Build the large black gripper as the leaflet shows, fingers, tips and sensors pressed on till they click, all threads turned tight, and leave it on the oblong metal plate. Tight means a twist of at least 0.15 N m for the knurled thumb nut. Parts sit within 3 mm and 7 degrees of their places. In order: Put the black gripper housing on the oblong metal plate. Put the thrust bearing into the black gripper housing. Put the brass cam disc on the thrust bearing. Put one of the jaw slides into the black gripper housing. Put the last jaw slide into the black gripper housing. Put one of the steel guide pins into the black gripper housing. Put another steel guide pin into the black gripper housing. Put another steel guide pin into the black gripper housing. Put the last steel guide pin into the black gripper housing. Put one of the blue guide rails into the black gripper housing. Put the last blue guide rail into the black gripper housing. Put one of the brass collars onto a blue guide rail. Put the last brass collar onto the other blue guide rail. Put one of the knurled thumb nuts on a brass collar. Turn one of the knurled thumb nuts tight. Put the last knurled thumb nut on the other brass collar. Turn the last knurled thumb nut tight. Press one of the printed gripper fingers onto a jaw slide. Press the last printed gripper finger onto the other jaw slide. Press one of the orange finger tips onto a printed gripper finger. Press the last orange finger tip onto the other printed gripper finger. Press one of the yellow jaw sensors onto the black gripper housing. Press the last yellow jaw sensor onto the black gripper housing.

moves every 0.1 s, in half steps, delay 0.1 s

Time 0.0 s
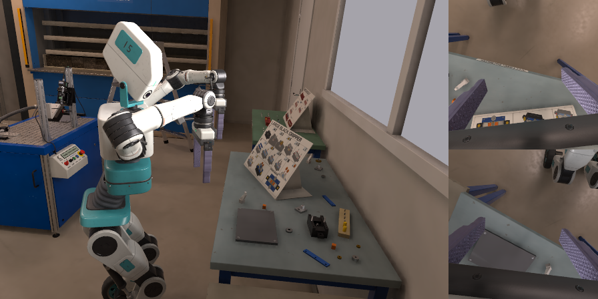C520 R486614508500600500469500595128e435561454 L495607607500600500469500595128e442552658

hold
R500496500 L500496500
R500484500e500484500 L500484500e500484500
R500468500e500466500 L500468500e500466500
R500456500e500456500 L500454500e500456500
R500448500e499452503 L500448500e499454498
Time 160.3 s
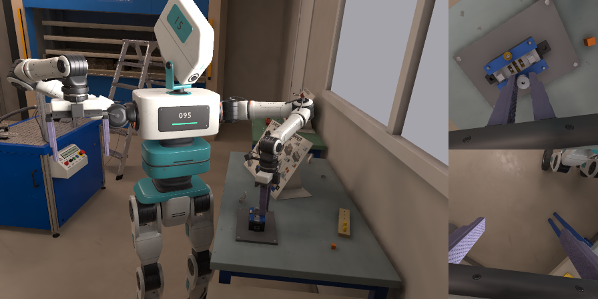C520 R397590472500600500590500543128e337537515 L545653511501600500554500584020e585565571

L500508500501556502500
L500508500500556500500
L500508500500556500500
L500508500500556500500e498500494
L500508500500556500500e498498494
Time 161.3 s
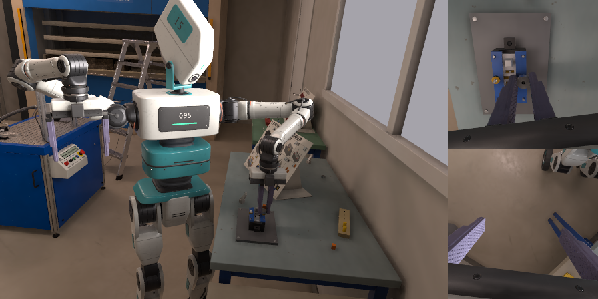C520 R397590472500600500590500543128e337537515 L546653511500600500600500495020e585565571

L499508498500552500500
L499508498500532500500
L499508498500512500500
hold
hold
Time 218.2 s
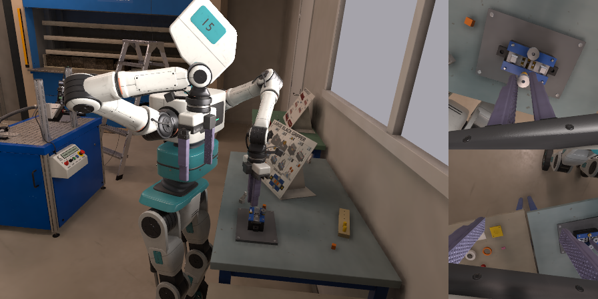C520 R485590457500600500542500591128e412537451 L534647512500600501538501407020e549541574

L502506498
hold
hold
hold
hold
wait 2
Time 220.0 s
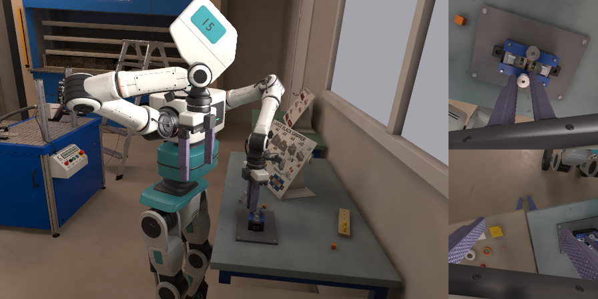C520 R485590457500600500542500591128e412537451 L534651512499600500505500400020e553546575

L500508500500612500500
L500508500500612500500
L500508500500610500500
L500508500500610500500
L500508500500612500500
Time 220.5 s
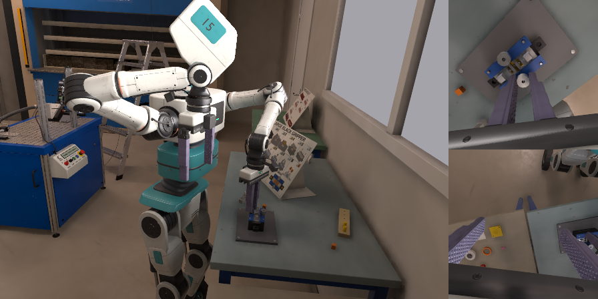C520 R485590457500600500542500591128e412537451 L534651512500600500422500437020e557553577

L500508500500612500500
L500508500500612500500e506516502
L500506500500612500500
L500506500500612500500
L500506500500612500500
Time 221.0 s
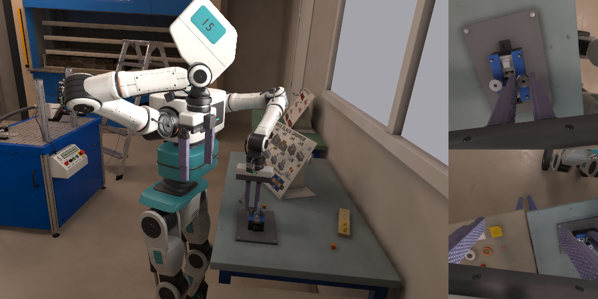C520 R485590457500600500542500591128e412537451 L534651512500600500407500536020e559557578

L502506500500610500500
L502506500500610500500
L502506500500612500500
L502506500500612500500
L502506500500612498500e502508500
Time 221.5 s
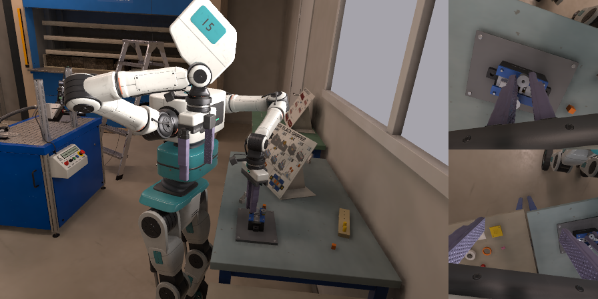C520 R485590457500600500542500591128e412537451 L534651512500600500485500599020e561562579

L502506500500612498500
L502506500500612500500
L502506500500610500500
L500506500500610500500
L500504500500612500500
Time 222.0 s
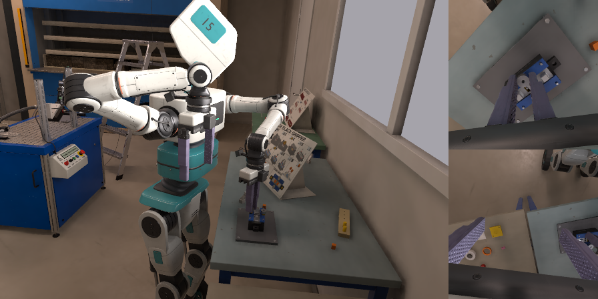C520 R485590457500600500542500591128e412537451 L534651512500600499578500563020e562565580

L500502500500604500510
L500500500500566500508
hold
hold
hold
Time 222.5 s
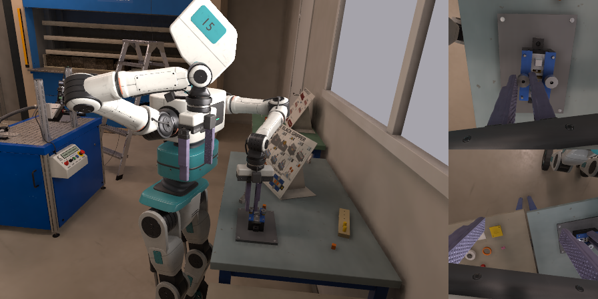C520 R485590457500600500542500591128e412537451 L534651512500600499600500507024e562566580

hold
L500500500500492500500
L500500500500452500500e496488496
L500500500500410500500
L500500500500390500500
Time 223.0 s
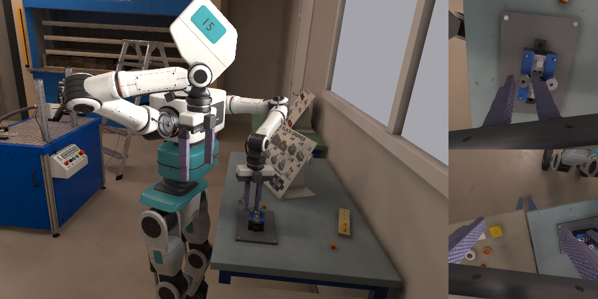C520 R485590457500600500542500591128e412537451 L534651512500600499595500532028e562564580

L500500500500386500500
L500500500500384500500
L500500500500384500500
L500500500500386500500
L500500500500386500500e494484496
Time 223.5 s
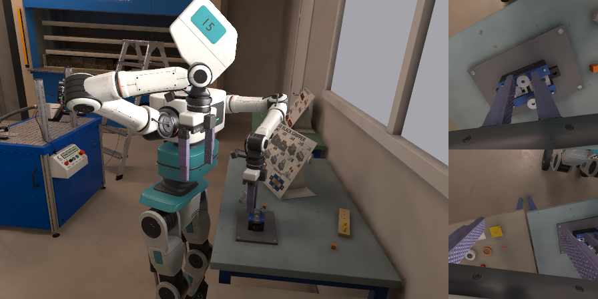C520 R485590457500600500542500591128e412537451 L534651512501600500516500599028e561562579

L500500500500386500500
L502500500500386500500
L500500500498386500500
L500500500498386500500e494484496
L500500500500384500500
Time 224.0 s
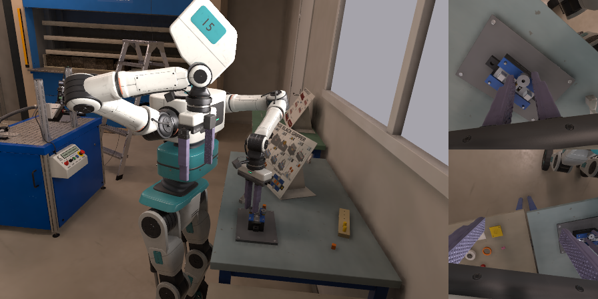C520 R485589457500600500542500591128e412537451 L534651512501600500414500551028e559558578

L500500500500384500500
L500500500500386500500e492482496
L500500500500386500500
L498500500498386500500
L500500500500386500500e488474496
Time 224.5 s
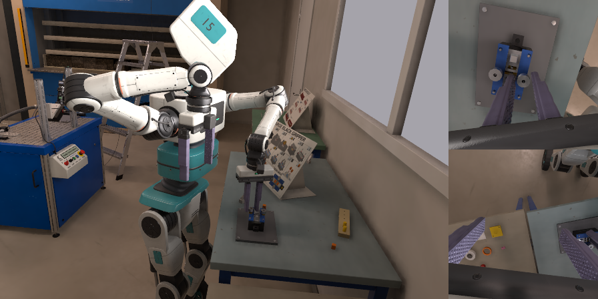C520 R485590457500600500542500591128e412537451 L534651512500600501410500456028e557553577

L500500500500386500500
L500500498500386500500
L500500500500386500500
L500500500500386500500
L500500500500386500500
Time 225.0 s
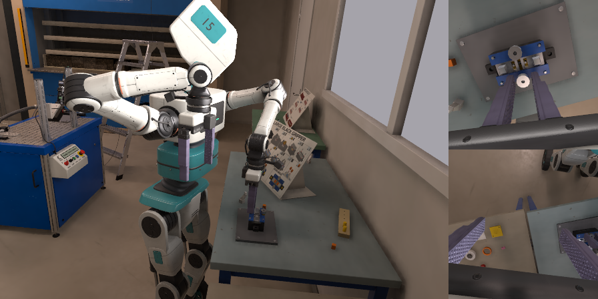C520 R485590457500600500542500591128e412537451 L534651512500600500497500400028e553546575

L500500500500392500472
L500498500500434500500
L500498500500478500500
hold
L500500500500508500500
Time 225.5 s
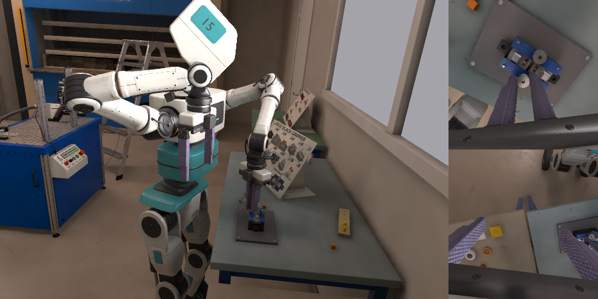C520 R485590457500600500542500591128e412537451 L534651512500600500556500417020e550543573

L500502500500548500500
L500504500500592500500
L500504500500612500500
L500504500500616500500
L500504500500616500500
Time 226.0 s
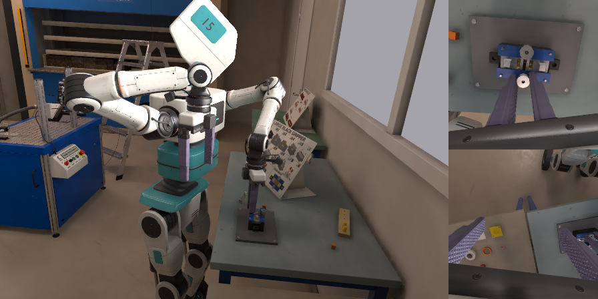C520 R485590457500600500542500591128e412537451 L534651512500600500491500400020e554548575

L500504500500616500500
L500504502500614500500
L500504502500614500500e508520502
L500504502502616500500
L500504502502616500500
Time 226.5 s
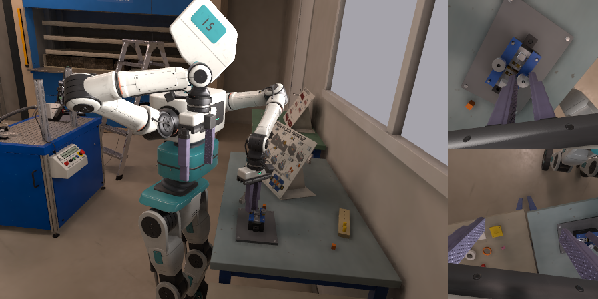C520 R485590457500600500542500591128e412537451 L534651512500600500404500472020e558554577

L500504502500616500500
L500504502500616500500
L500504502500616500500
L502504502500616500500
L502504502500616500500e504514500
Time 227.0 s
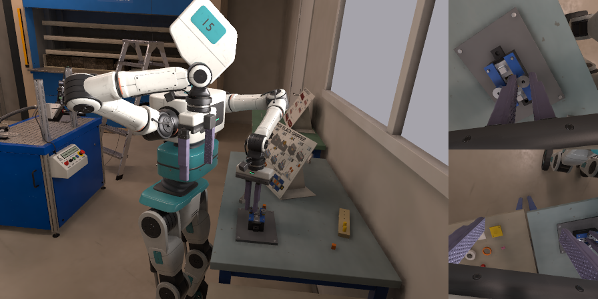C520 R485590457500600500542500591128e412537451 L534651512500600500423500564020e560560578

L502504502500616498500
L502504500500616498500
L502504500500616500500
L502506500500616500500
L502506500500614498500
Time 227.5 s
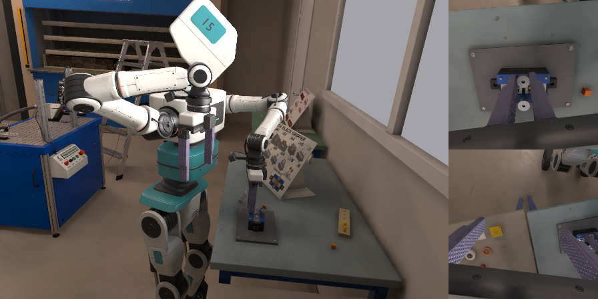C520 R485590457500600500542500591128e412537451 L534651512500600499522500598020e561563579

L502506500500614498500e502506502
L502504500500616500500
L502504500500616500500
L500502500500608498510
L500502500500568498508
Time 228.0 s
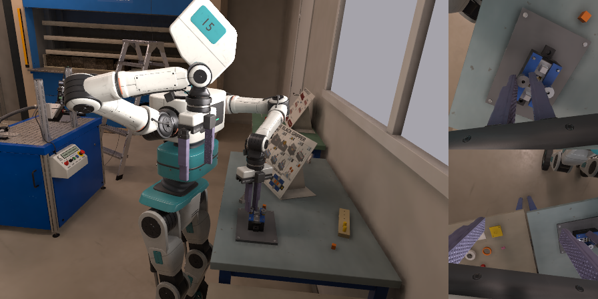C520 R485590457500600500542500591128e412537451 L534651512500600499596500527020e562566580

L500502500500524500500
hold
hold
hold
hold
hold
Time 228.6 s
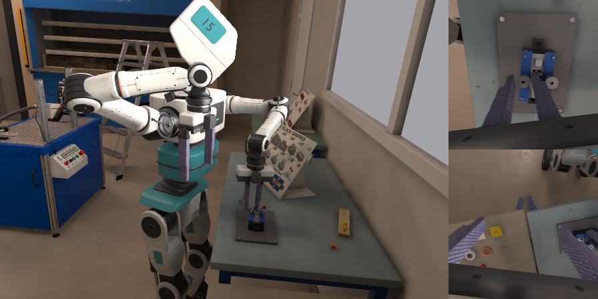C520 R485590457500600500542500591128e412537451 L534652512500600499600500507028e562566580

L500498500500452500500
L500498500500404500500
L500500500500388500500e496488496
L500502500500386500500
L500500500500384500500
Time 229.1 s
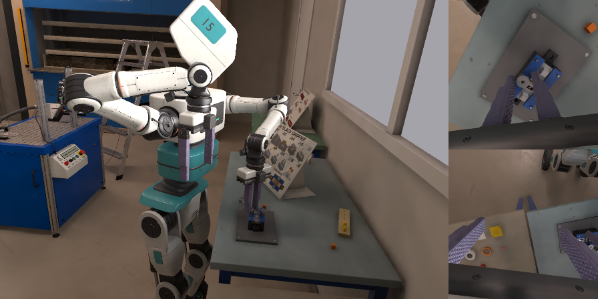C520 R485590457500600500542500591128e412537451 L534652512501600500556500583028e562564579

L500500500500384500500e496486498
L502500500500386500500
L500500500500386502500
L500500500500386502500
L500500500500386500500e494484496
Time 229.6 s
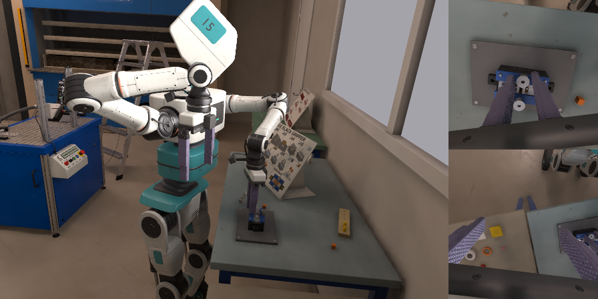C520 R485590457500600500542500591128e412537451 L534652512500600501453500588028e560561578

L500500500500384500500
L500500500500384500500
L500500500500386500500
L500500500500386500500e492480496
L500500500500386500500
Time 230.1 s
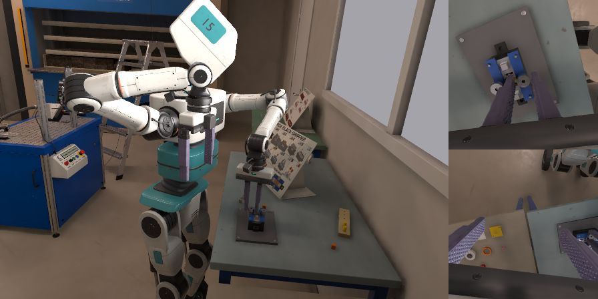C520 R485590457500600500542500591128e412537451 L534652512500600501400499509028e559556577

L500498500500386498500
L498500500500386500500
L500500500500386500500
L500500500500386500500
L500500500500386500500e484470494
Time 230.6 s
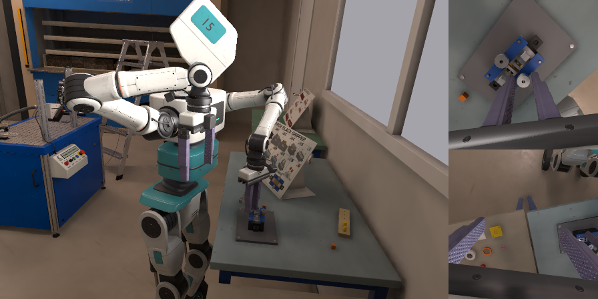C520 R485590457500600500542500591128e412537451 L534652512499600501446500416028e556551576

L500500500500386500500
L500500500500384500500
L500500500500384500500
L500498500500394500472
L498500500500436500500
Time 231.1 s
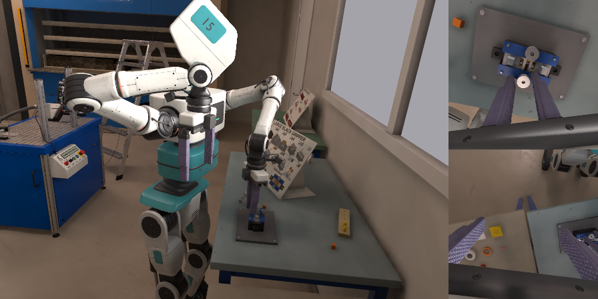C520 R485590457500600500542500591128e412537451 L534652512499600500548500412028e551543574

L500500500500478500500
hold
L500500500500508500500
L500502500500548500500
L500504500500592500500
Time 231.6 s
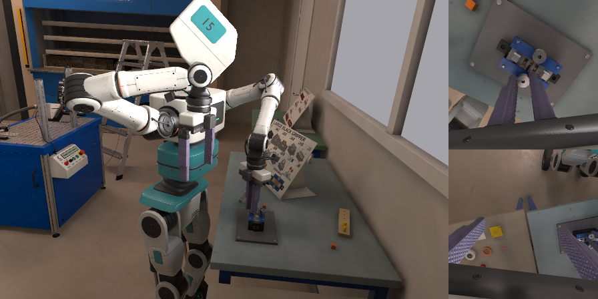C520 R485590457500600500542500591128e412537451 L534652512499600499543500410020e551544574

L500504500500612500500
L500504500500616500500
L500504500500616500500
L500504500500616500500
L500504500500616500500
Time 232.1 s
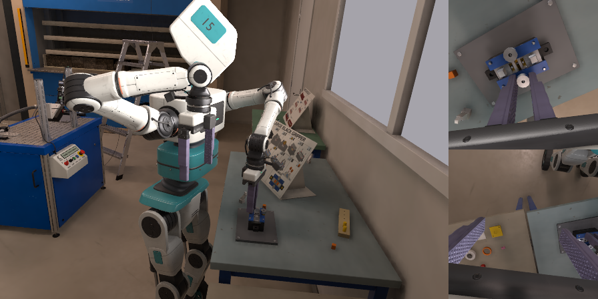C520 R485590457500600500542500591128e412537451 L534652512499600500441500419020e556551576

L500504500500616500500
L500504500500614500500
L500504500500614500500
L500504500500616500500e506518502
L500504500500616500500
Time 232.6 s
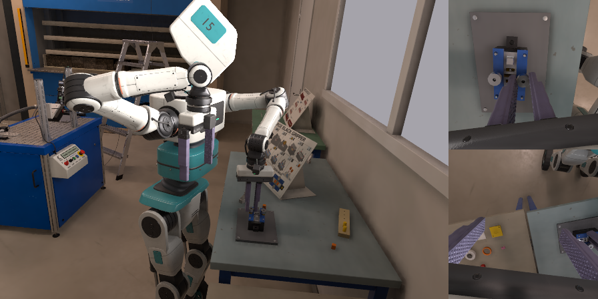C520 R485590457500600500542500591128e412537451 L534652512500600501403500525020e559557577

L500504500500616500500
L500506500500616500500
L500506500500616500500
L500506500500616500500e504508504
L500506500500616500500
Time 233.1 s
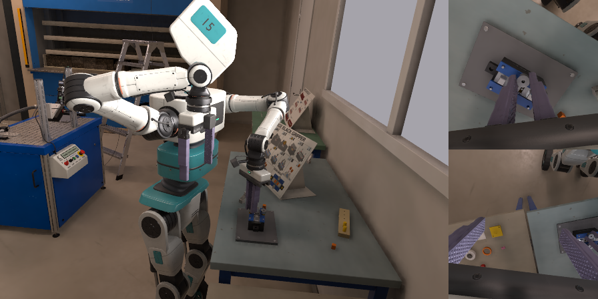C520 R485590457500600500542500591128e412537451 L534652512500600500467500595020e560561578

L500506500500616500500
L500506500500616500500
L500506500500616500500
L500506500500616500500
L500506500500616500500
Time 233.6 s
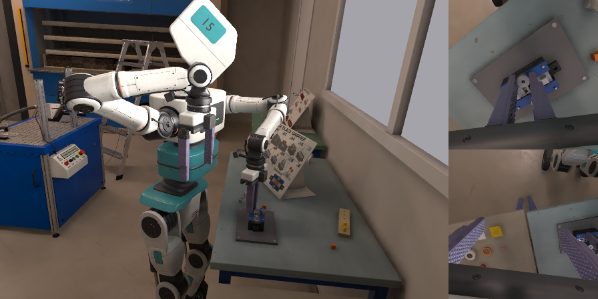C520 R485590457500600500542500591128e412537451 L534652512500600500569500572020e561564579

L500504500500616500500
L500502500500608500510
L500502500500568500508
hold
hold
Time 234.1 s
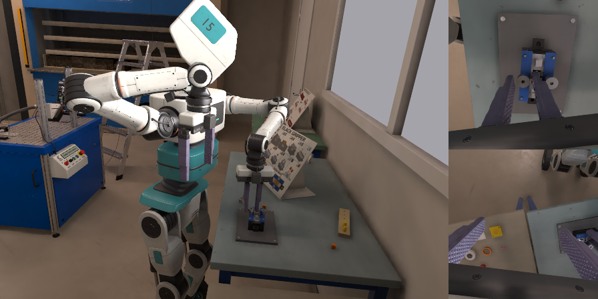C520 R485590457500600500542500591128e412537451 L534652512500600500600500507030e562567580

L500500500500492500500e500492502
L500500500500452500500e498486500
L500500500500408500500
L500500500500390500500
L500500500500386500500
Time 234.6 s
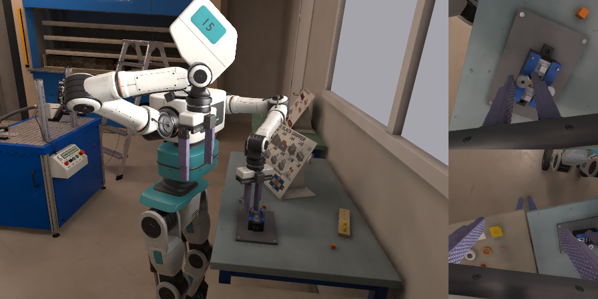C520 R485590457500600500542500591128e412537451 L534652512500600500580500560028e562564579

L500500500500386500500
L500500500500386500500
L500500500500384500500
L500500500500384500500e496486498
L500498500498386500500
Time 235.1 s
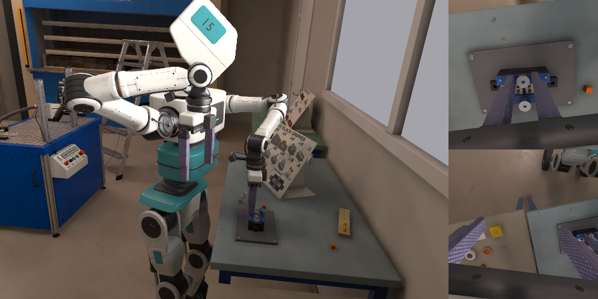C520 R485590457500600500542500591128e412537451 L534652512501600500472500596028e560562578

L500498500500386500500
L500500500500386500500
L500502500500386500500e492480496
L500500500500386500500
L500498500500386500500
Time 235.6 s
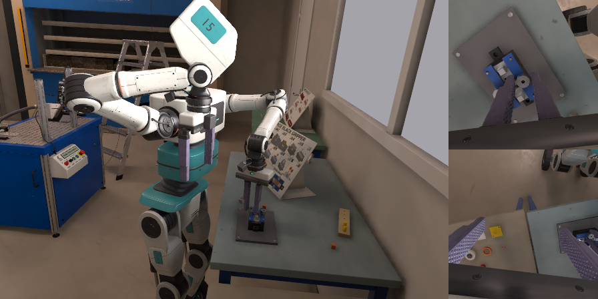C520 R485590457500600500542500591128e412537451 L534652512500600501402500520028e559557577

L500500500500384500500
L500500500500384500500
L500500500498386500500
L500500500500386500500
L500500500500386500500e486474492
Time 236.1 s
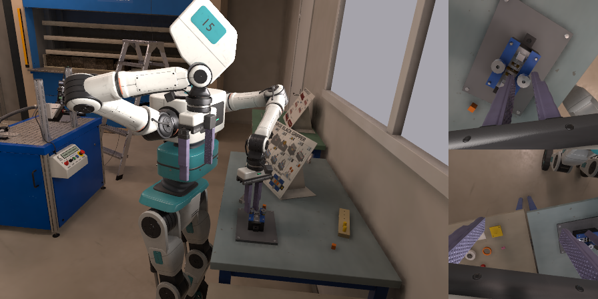C520 R485590457500600500542500591128e412537451 L534652512499600500429500430028e557553576

L500500500500386500500
L500500500500386500500
L500500500500386500500
L500500500500386500500
L500500500500394500472
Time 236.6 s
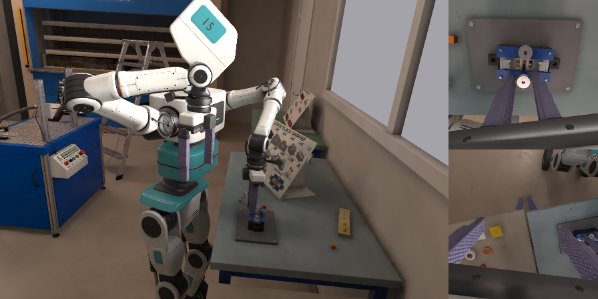C520 R485590457500600500542500591128e412537451 L534652512499600500539500408028e552546574

L500500500500434500500
L500500500500476500500
hold
hold
hold
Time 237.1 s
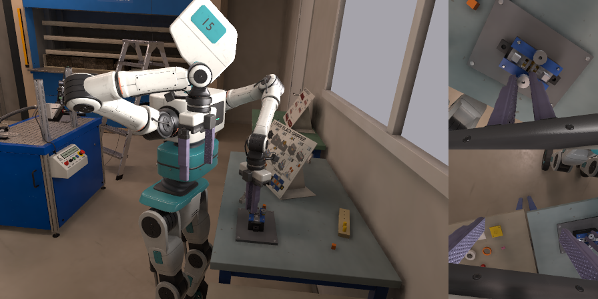C520 R485590457500600500542500591128e412537451 L534652512500600499556500417020e551544574

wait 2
L500502500500550500500
L500504500500598500500
L500504500500614500500
L500504500500614500500
L500504500500614500500
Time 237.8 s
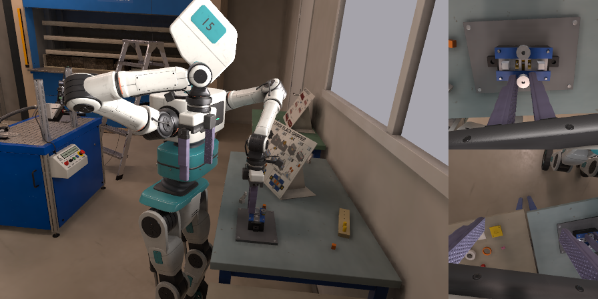C520 R485590457500600500542500591128e412537451 L534652512499600500481500402020e555549575

L500504500500616500500
L500504502500616500500
L500504502500616500500
L500504502500616500500e506516502
L500504502500616500500
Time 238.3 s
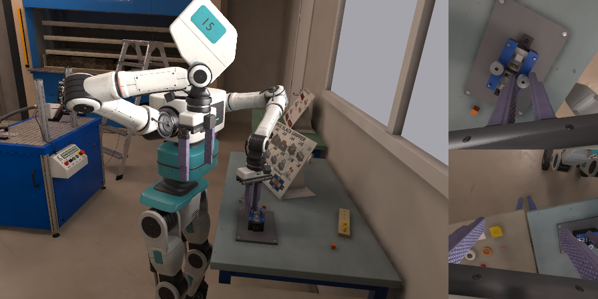C520 R485590457500600500542500591128e412537451 L534652512499600500404500472020e558555577

L500504502500616498500
L500504502500616498500
L502504502502616500500
L502504502502616500500
L502504502500616500500
